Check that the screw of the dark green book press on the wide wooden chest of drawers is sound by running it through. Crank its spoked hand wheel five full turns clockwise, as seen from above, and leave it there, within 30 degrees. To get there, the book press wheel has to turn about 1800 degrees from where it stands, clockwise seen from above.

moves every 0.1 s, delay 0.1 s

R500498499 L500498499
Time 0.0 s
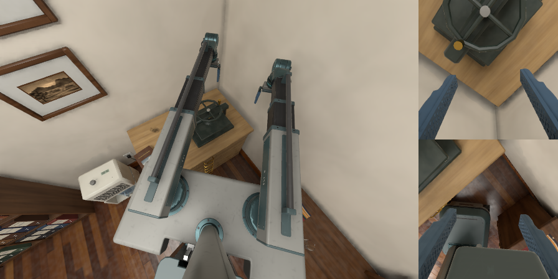C564 R579675396501600499598499479080e573612372 L500675448500600500402500520080e496612423

L502498494497494498500
L505497486493483496500
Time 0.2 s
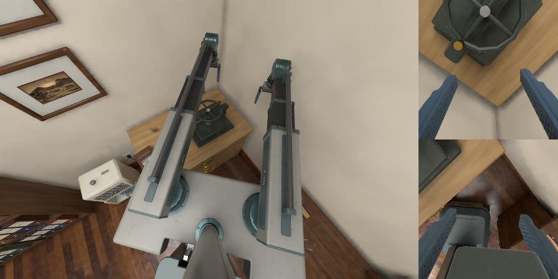C564 R579675396501600499598499479080e573612373 L500675448500600499402500519080e496612423

L509496479488472494500
L515493475484463492500
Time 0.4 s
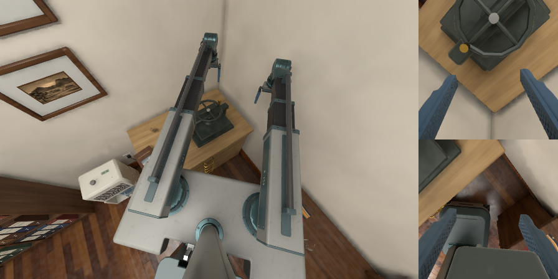C564 R579675396501600499598499479080e573612373 L501674444504600493400504504080e495612423

L521490476482459490500
L524486481482457490500
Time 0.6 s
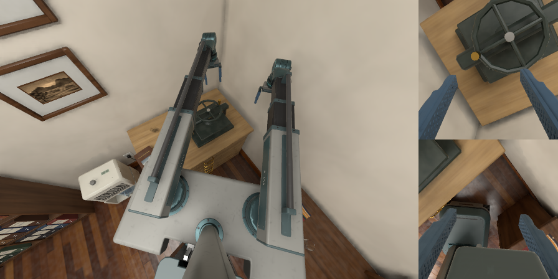C564 R579675396501600499598499479080e573612373 L505673439513598484404509475080e493612424

L526484488481457490500
L528481496481457489500
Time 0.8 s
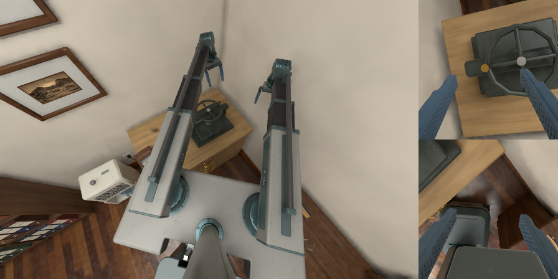C564 R579675396501600499598499479080e574612373 L510671436526594478417511446080e491612424

L526481503483460490500
L520482508485465491500
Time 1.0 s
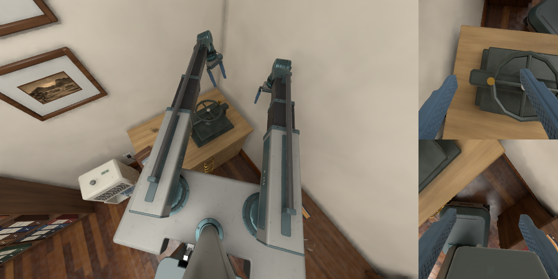C564 R579675396501600499598499479080e574612373 L516667436541588476438507422080e488612425

L511486508489475494500
L500492505
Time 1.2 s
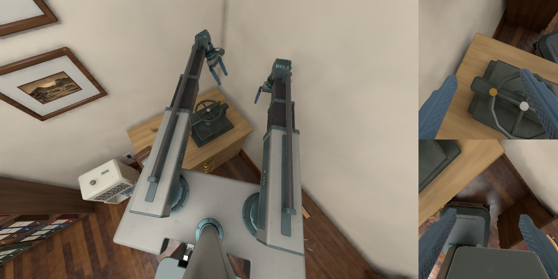C564 R579675396501600499598499479080e573612373 L520664438551583478458502409080e486612426

L496496501499497499500
hold
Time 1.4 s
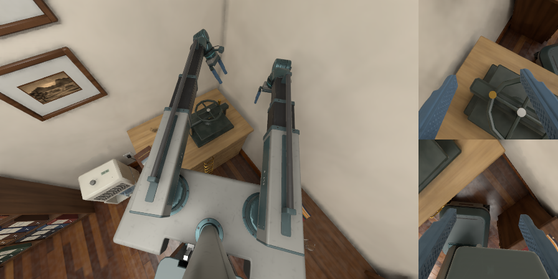C564 R579675396501600499598499479080e574612373 L520663439553582479463500407080e484612427

hold
hold
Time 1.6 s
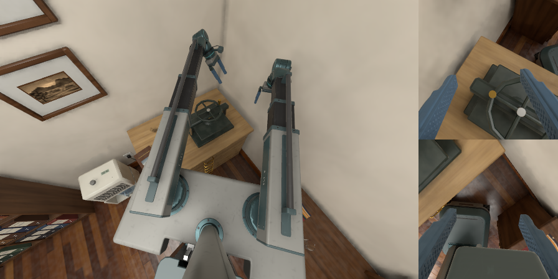C564 R579675396501600499598499479080e574612373 L519663439553582479463500407080e483612427

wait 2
R500500499 L500500499
R500503499e500505500 L500503499e500505501
R500508499e500510500 L500508499e500510501
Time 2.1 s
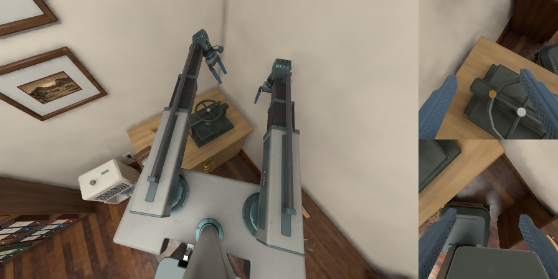C564 R579675396501600499598499479080e574611373 L519663439553582479463500407080e483611427

R499514499e500515500 L499514499e500515501
R499519499e500520500 L499519499e500520501
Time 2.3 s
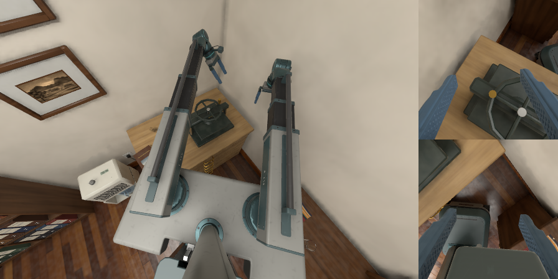C564 R579675397501600499598499479080e574611373 L519663439553582479463500407080e484611427

R500523499e500522500 L500523499e502522501
R500527499e500523500 L500527499e504523500
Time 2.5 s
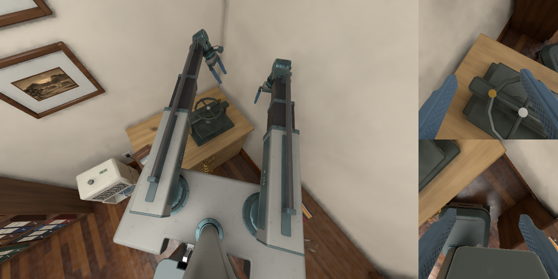C564 R579675397501600499598499479080e573610373 L519663439553582479463500407080e483610427

R500528499e500523500 L500528499e504523500
R500527499e500523500 L500525499e502523500
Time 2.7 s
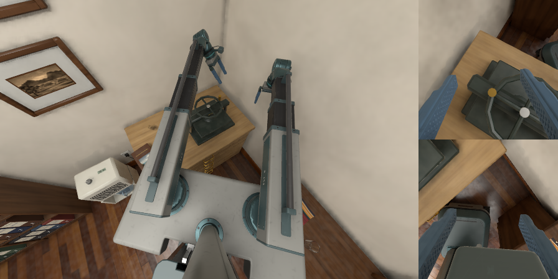C564 R579675397501600499598499479080e574610373 L519664439552583479463500407080e484610426

R500528499e500523500 L500525499e501523501
R500527499e500523500 L499525499e501523501
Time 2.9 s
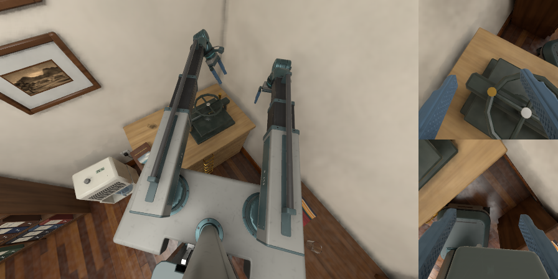C564 R579675397501600499598499479080e573610373 L519664439552583480463500407080e484610426

R500527498e500523500 L500524499e501523501
R500529498e500523500 L500526499e501523501
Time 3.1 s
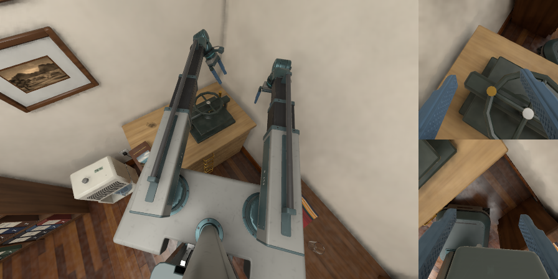C564 R579675397501600499598499479080e574610373 L519664439552583480463500407080e484610426

R500528499e500523500 L500526499e501523501
R500528500e500523501 L500525499e501523501
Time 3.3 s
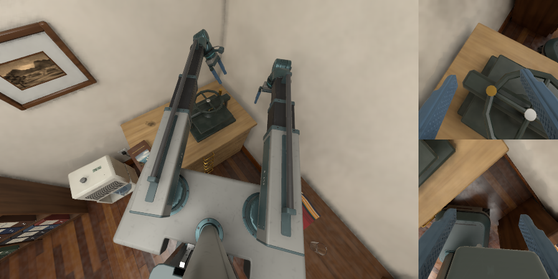C564 R579675396501600499598499479080e574610372 L519664439552583480463500407080e484610426

R499528499e500523501 L500524499e500523501
R499527499e500523500 L499524499e500523501
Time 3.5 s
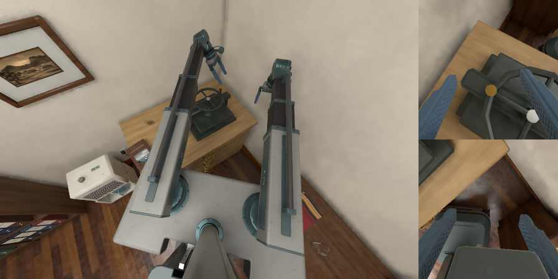C564 R579675397501600499598499479080e574610373 L519664439552583480463500407080e484610426

R500528499e500523500 L499525499e501523501
R500528499e500523501 L500525499e501523500
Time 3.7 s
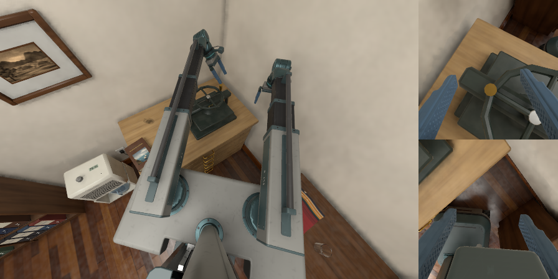C564 R579675396501600499598499479080e573610373 L519664439552583480463500407080e484610426

R500528499e500523500 L500525499e501523501
R500528499e500523500 L500525499e501523501
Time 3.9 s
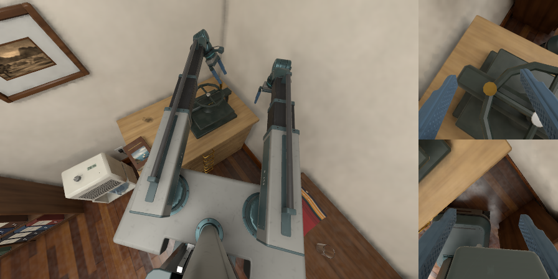C564 R579675396501600499598499479080e574610373 L519664439552583480463500407080e484610426

R500527499e500523500 L500524499e500523501
R500527499e500523500 L500524499e501523501
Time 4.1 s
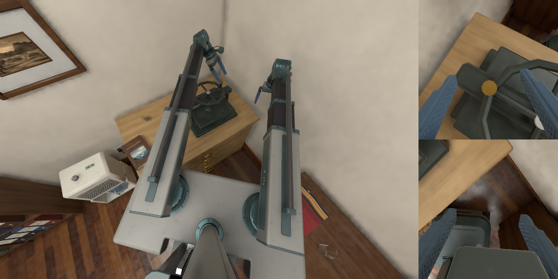C564 R579675396501600499598499479080e574610373 L519664439552583480463500407080e484610426

R500525499e500523500 L500523499e499523501
R500521499e500523500 L499519499e497523502
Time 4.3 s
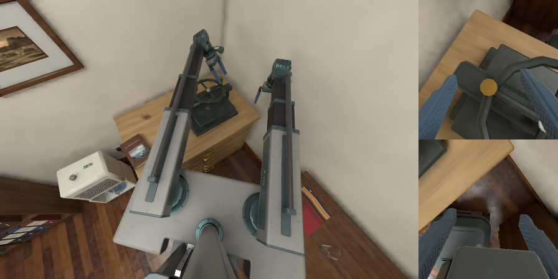C564 R579675396501600499598499479080e574610373 L519664439552583479463500407080e484610427

R500515499e500517500 L499513499e498517502
R499507499e500509500 L500506499e499509501
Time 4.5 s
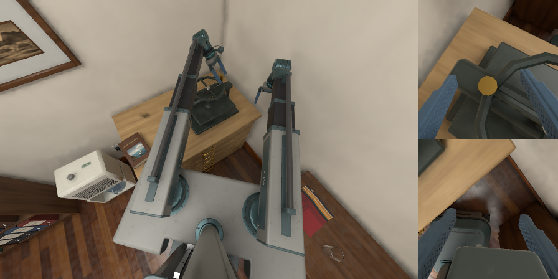C564 R579675396501600499598499479080e574611373 L519663439553582479463500407080e484611427

hold
hold
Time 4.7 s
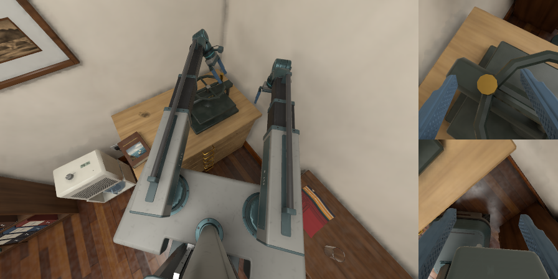C564 R579675396501600499598499479080e574612373 L519663439553582479463500407080e483612427

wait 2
L500498499500500500468
hold
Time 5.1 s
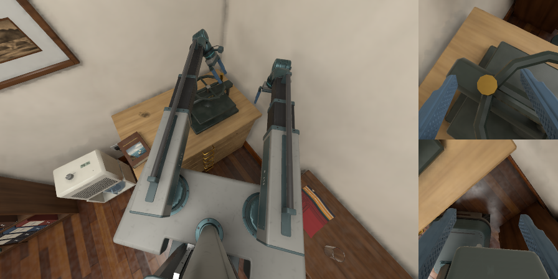C564 R579675396501600499598499479080e573612373 L519663439553582479463500407080e484612427

hold
hold
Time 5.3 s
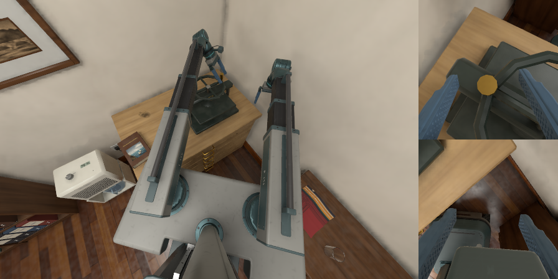C564 R579675396501600499598499479080e573612373 L519663439553582479463500407069e484612427

hold
hold
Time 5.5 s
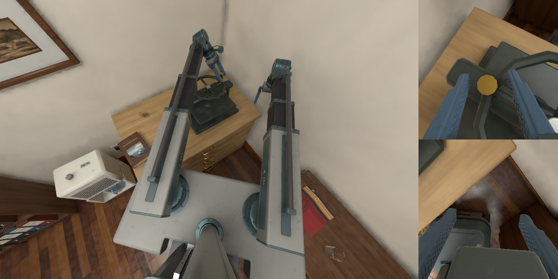C564 R579675396501600499598499479080e573612373 L519663439553582479463500407048e484612427

L500498499500500500470
hold
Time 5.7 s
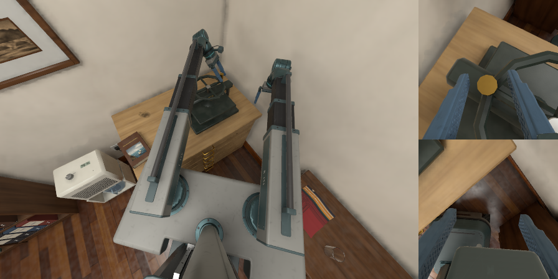C564 R579675396501600499598499479080e573612373 L519663439553582479463500407041e484612427

hold
hold
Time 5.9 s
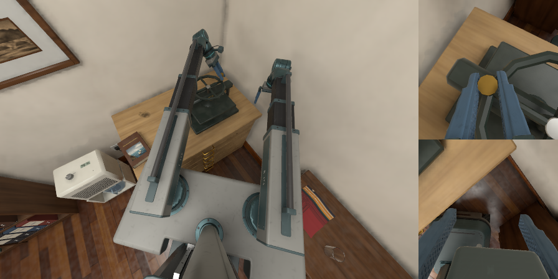C564 R579675396501600499598499479080e573612373 L519663439553582479463500407021e484612427

L502498494
L508498483500500500496
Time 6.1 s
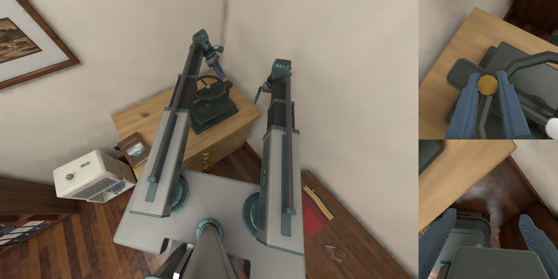C564 R579675396501600499598499479080e573612373 L519663439553582479463500407021e484612427

L512498468
L510498453
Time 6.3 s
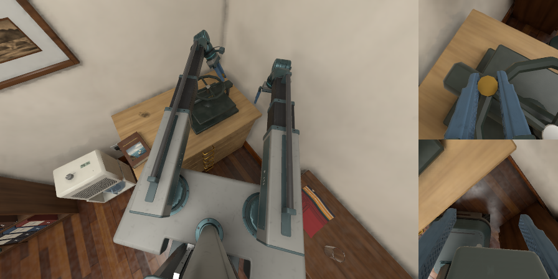C564 R579675396501600499598499479080e573612372 L522663435553582478463500407021e485612425

R500498499 L501498444
L488498442500500500506
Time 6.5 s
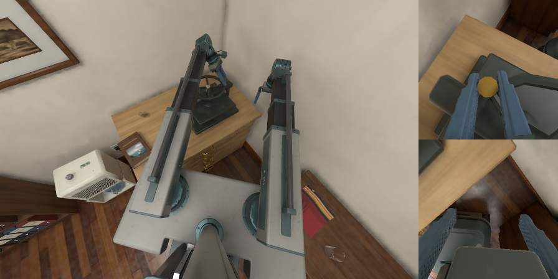C564 R579675396501600499598499479080e573612372 L524664426553582479463500407021e487612416

L476498446
L464497453500500499505
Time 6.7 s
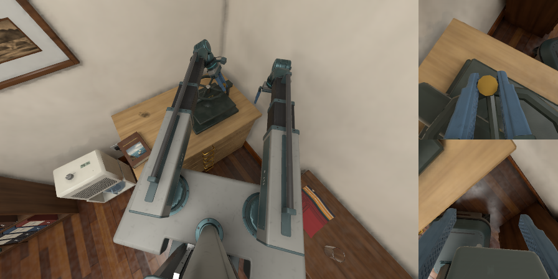C564 R579675396501600499598499479080e573612373 L521664414553582478462500407022e485612405

L454497462
L448498474
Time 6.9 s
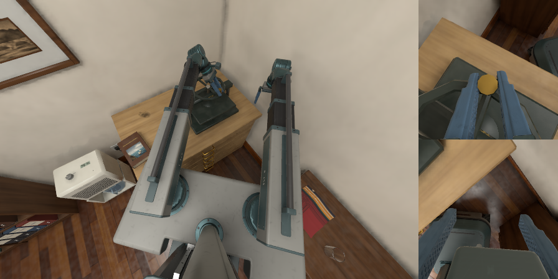C564 R579675396501600499598499479080e573612373 L513663405553582478463500407022e479612395

L444498487
L443499501
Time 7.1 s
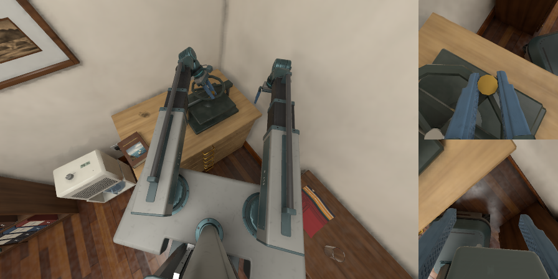C564 R579675396501600499598499479080e573612373 L502663401553582478463500407021e471612390

L445499513
L450499526501499500500
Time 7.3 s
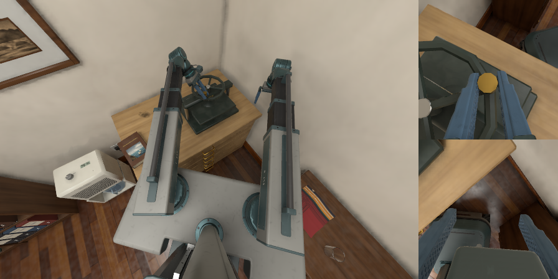C564 R579675397501600499598499479080e573612373 L491663402553582478462499407021e461612389

L457499537
L467499547
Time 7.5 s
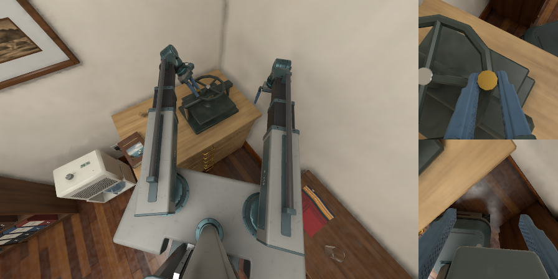C563 R579675397501600499598499479080e574612373 L481663407553582478463500407022e452612394

L480499555
L495500559
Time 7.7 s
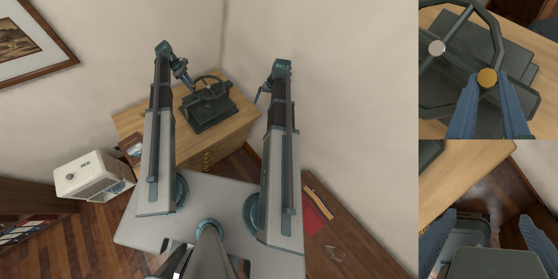C563 R579674397501600499598499479080e574612373 L474663417553582478462499407021e446612403

L509500560
L524499556
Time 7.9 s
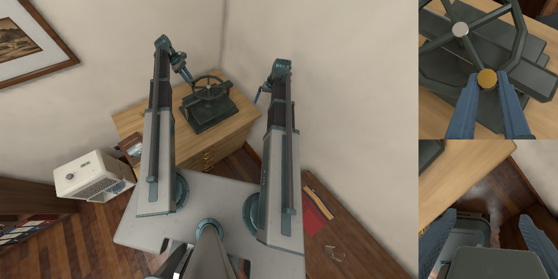C563 R579674397501600499598499479080e574612373 L473663429553582478462499407021e444612415

L535499549
L544499540
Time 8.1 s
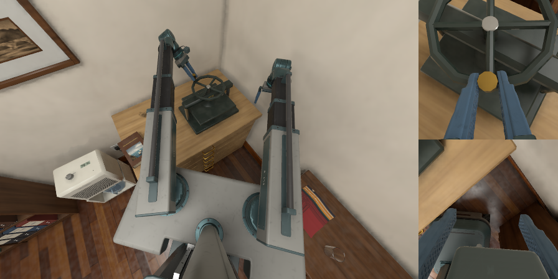C564 R579675397501600499598499479080e574612373 L477663440553582478462499407021e446612426

L551498528
L557498517
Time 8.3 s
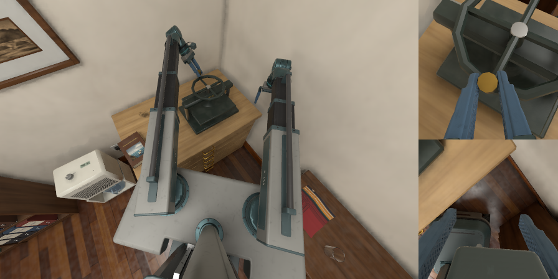C564 R579674397501600499598499479080e574612373 L486663448553582478463500407022e453612435

L559498504
L558498491
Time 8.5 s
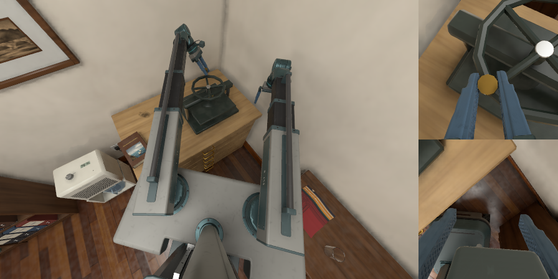C564 R579675397501600499598499479080e574612373 L497663451553582478462499407022e463612438

L555498478
L547498466
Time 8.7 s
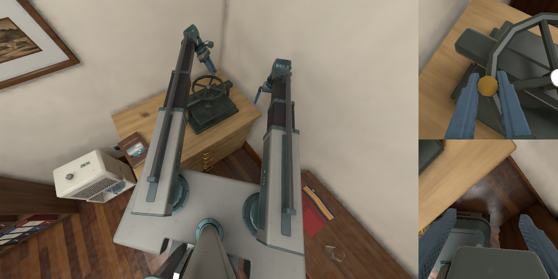C564 R579675397501600499598499479080e574612373 L509663448553582479463500407021e473612437

L538497456
L526497447
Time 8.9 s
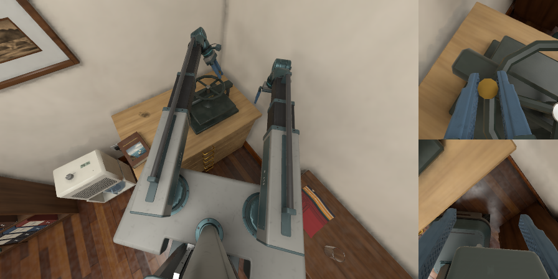C564 R579675396501600499598499479080e573612373 L518664441553582479463500407022e481612431

L512497441
L497497439
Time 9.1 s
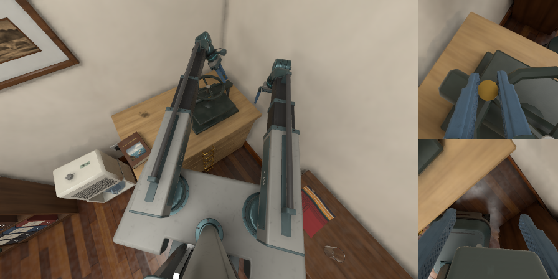C564 R579675396501600499598499479080e573612372 L524664431553582479463500407022e486612421

L483497441
L470497447
